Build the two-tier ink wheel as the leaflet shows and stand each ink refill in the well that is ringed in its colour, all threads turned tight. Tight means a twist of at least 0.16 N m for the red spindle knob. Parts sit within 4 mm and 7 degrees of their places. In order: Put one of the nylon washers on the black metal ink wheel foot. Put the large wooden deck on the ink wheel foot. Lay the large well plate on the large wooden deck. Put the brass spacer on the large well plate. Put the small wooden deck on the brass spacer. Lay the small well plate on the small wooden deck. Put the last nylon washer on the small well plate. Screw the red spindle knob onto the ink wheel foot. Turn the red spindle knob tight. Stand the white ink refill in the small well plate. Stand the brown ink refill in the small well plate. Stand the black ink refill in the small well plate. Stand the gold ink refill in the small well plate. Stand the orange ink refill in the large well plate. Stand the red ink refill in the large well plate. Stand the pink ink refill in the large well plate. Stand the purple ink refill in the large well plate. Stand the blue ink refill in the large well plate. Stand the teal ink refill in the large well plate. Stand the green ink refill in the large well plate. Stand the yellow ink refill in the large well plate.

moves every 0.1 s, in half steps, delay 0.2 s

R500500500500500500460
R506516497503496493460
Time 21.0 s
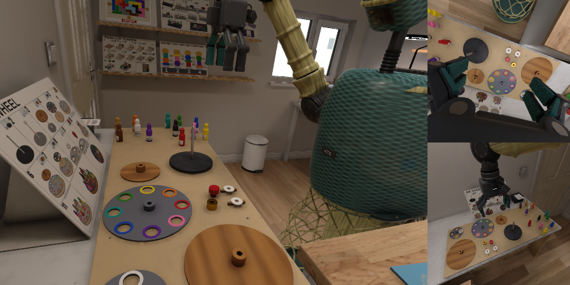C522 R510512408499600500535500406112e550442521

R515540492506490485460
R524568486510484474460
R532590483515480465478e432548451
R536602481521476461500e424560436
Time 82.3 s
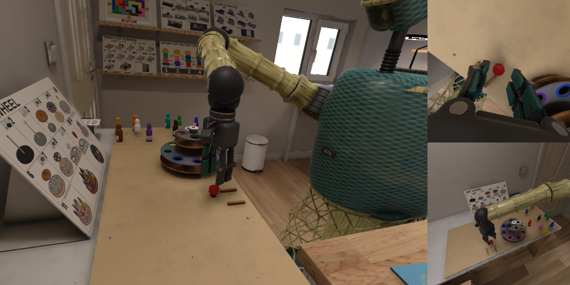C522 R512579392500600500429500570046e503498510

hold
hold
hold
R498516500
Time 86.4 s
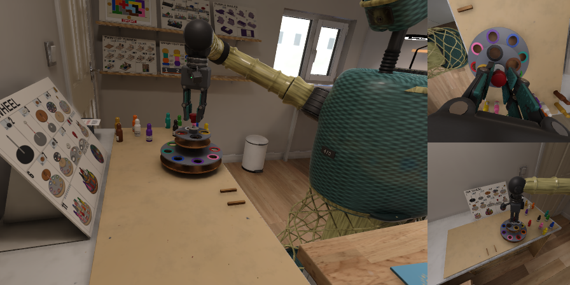C522 R492552437500600500402500520027e509507556

hold
hold
hold
hold
R502506498
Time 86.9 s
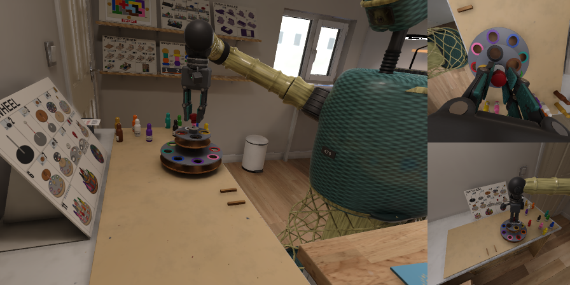C522 R492552437500600500402500520027e509507556

R502512498
R502514498
R500510500500506500500
R500506500498542500500
R502502498498582500500e507486503
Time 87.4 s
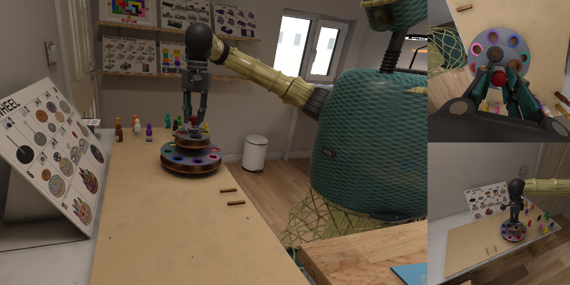C522 R492554437500600501402500520027e509507556

R502502498500602500500
R502502498500606500500e508478499
R502502498500606500500
R502502498500604500500e510476499
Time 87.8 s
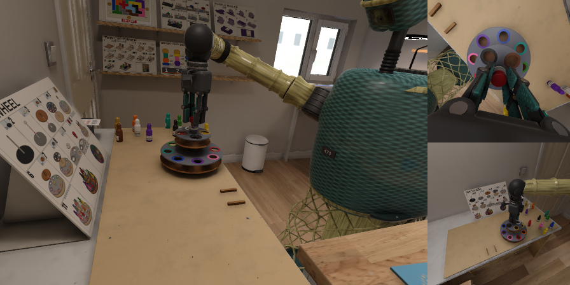C522 R492554437500600500423500564027e510504556

R502502498500604500500
R502502498500604500500e510478499
R502502498502606500500
R502502498500608500500e514470496
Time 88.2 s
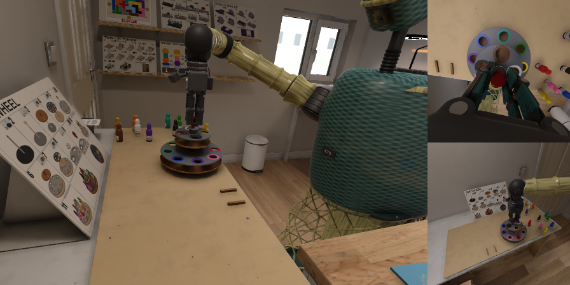C522 R492554437500600500490500600027e513499556

R502502498500608500500
R502502498502608500500e513468494
R502502498502608500500
R502502498502610500500e515468492
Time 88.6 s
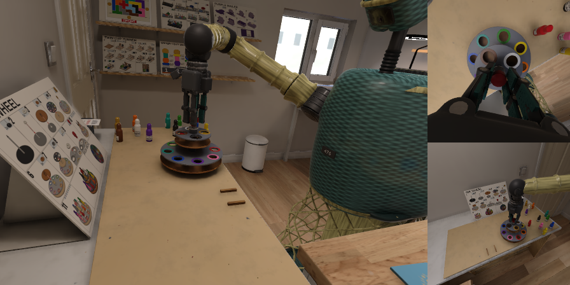C522 R492555438500600499565500576027e516492556

R502502498502608500500
R501502496500606500500e517466490
R501502496500608500500
R501502496500610500500e520462487
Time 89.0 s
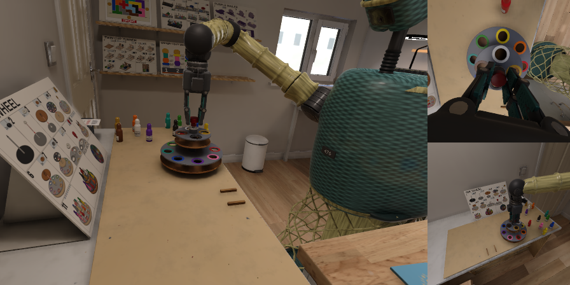C522 R492555438500600500600500506027e519485554

R501502496502610500500
R501502496502610500500e524458482
R501500496500608500500
R501500496500610500500e527456480
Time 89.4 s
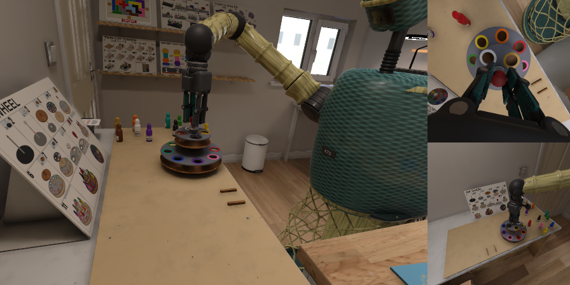C522 R492555438500600500573500432027e524476552

R501500496502612500500e529454476
R501500496502612500500
R501500496502612500500e536446467
R501500496502614502500e537446464
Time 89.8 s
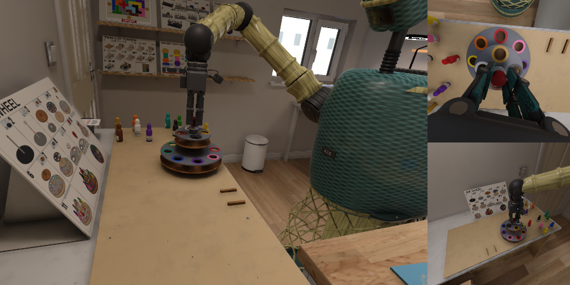C522 R492555437500600500499500400027e530467548

R500500498502616500500
R500500498502614500500e546444453
R501500496502614500500
R499500496502612500500e552444442
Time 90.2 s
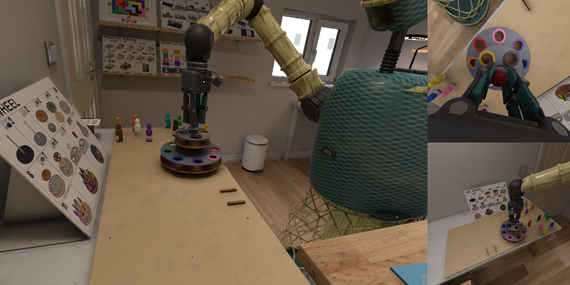C522 R492555437500600499424500435027e538455541

R502498498502614502500e552446438
R500498498502584502500
R500498498500538500500
hold
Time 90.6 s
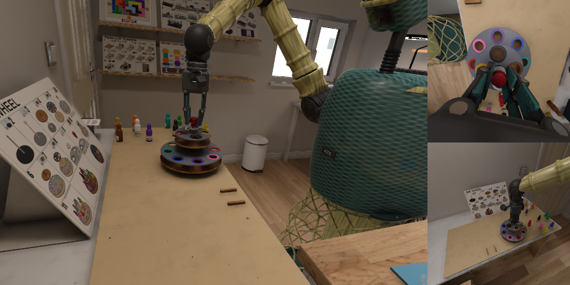C522 R492555437500600500401500514027e549444529

hold
R500498498500498502516
hold
hold
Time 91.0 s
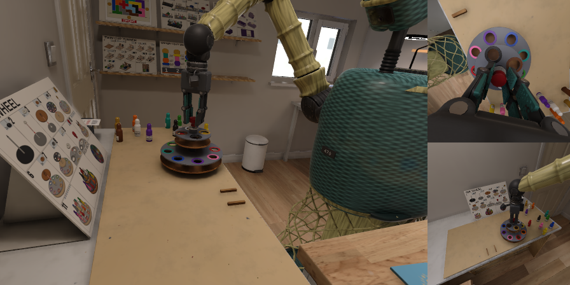C522 R492555437500600500405501531027e551442526

R502500498500500500500
R502500500500494500500
R502500500500468500500
R500502500500438500500e467532539
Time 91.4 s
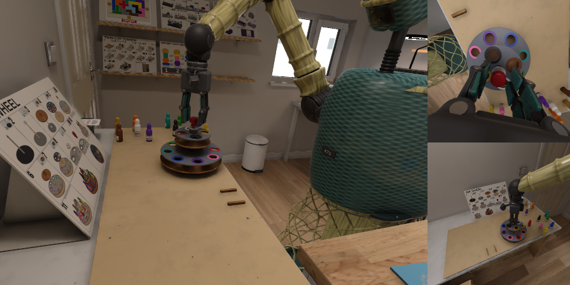C522 R492555437500600500405500530043e552441526

R500502502500410500500
R500502502500394498500e447554556
R500500498500386500500e445560556
R500502498500386500500
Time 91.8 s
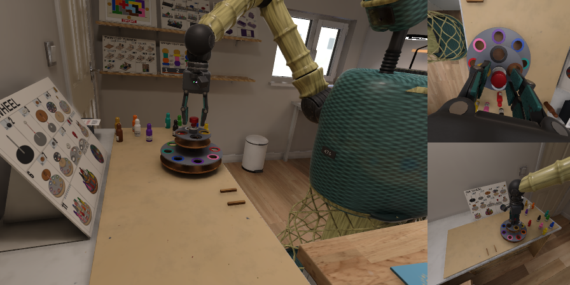C522 R492555437500600500401500489043e546447533

R500502500500384500500e454558543
R502500500500384498500
R500500500500384498500e458558534
R500500498500386500500
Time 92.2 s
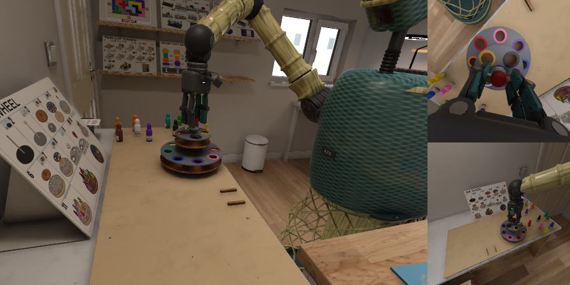C522 R492555437500600500443500418043e535459543

R500500498500390500500e465552525
R502500500500390500500
R500502500500390500500e471546520
R502500500500390498500
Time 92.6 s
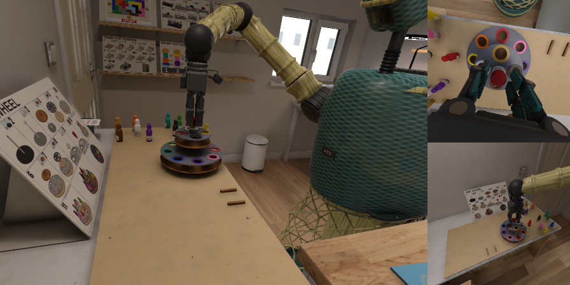C522 R492555437500600500525500403043e527470549

R502500498500390498500e476544514
R500500498500390500500
R500502500498390500500e479542511
R502500500500390500500
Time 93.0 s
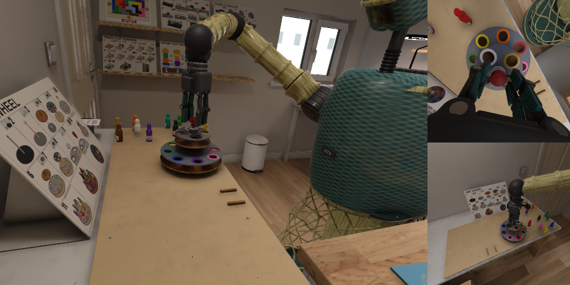C522 R492555437500600500588500452043e522480553

R502502500500392500500e479540507
R502500498500394500500
R500500498500394498500e483536507
R500500500500396498500
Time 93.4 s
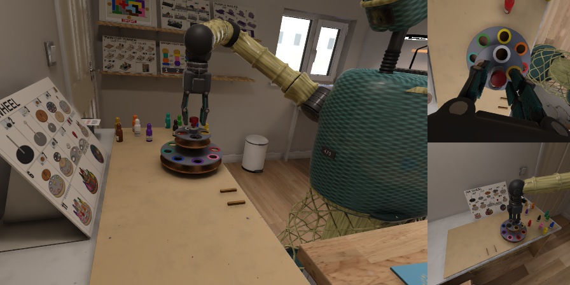C522 R492555437500600500595500530043e518488555

R500500500500396500500e484532504
R500500500498394500500
R502500498500394500500e486532504
R502500498500396500500
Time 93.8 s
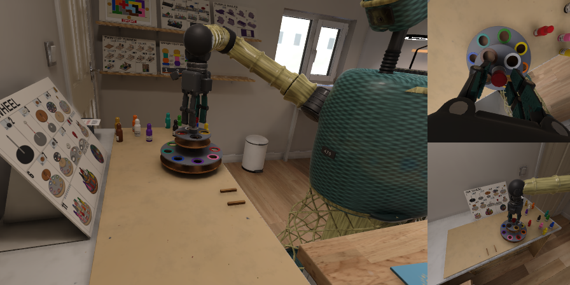C522 R492555437500600500546500589043e514495556

R502500498500396500500e488528502
R500500500500396500500
R500502500500396500500e488528502
R500500500500396498500
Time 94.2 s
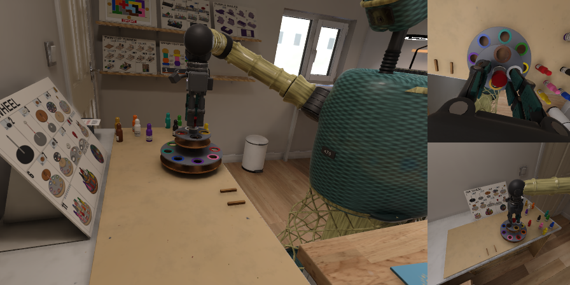C522 R492555437500600500470500595043e512501556

R502500500500396498500e490526499
R502500500500420500478
R500500500500460500500
hold
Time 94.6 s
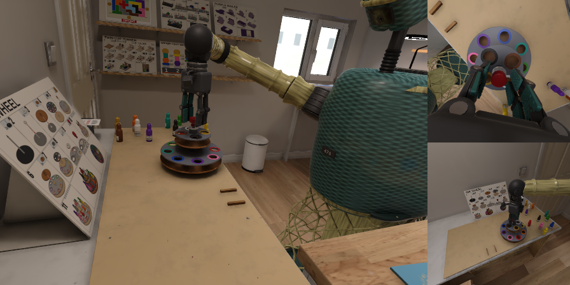C522 R492555437500600500412500547043e509506556

hold
R502500498
hold
R502500498500522500493
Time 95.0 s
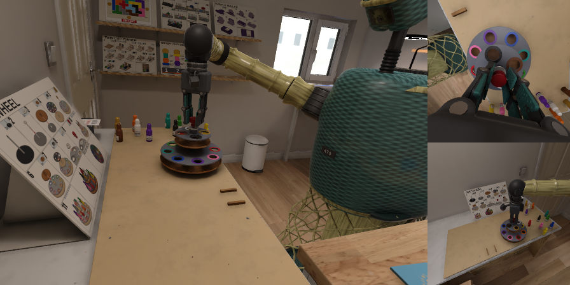C522 R492555437500600500405500530027e509507556

R502500498500564500504e506486501
R502500498500594500500e506486501
R502500498500604500500
R502500498500606500500e510474499
